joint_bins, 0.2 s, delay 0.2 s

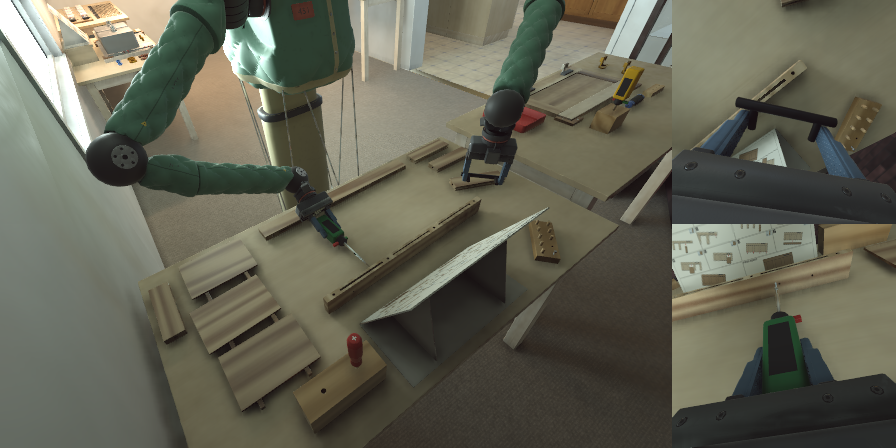R joints 54 54 -122 125 -36 -81 -62, 506 -237 40, 90 2 -44, 3 -100 0, 42. L joints 89 39 -113 103 84 -67 16, 734 150 185, -1 0 -100, 76 64 -1, 86. Torso joints 868. Base. Camera 1155 -610 782, -62 38 -69, 57 82 -7

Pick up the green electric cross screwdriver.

127 127 128 126 127 128 129 74 130 121 129 128 131 126 111 175 131 128 128 128
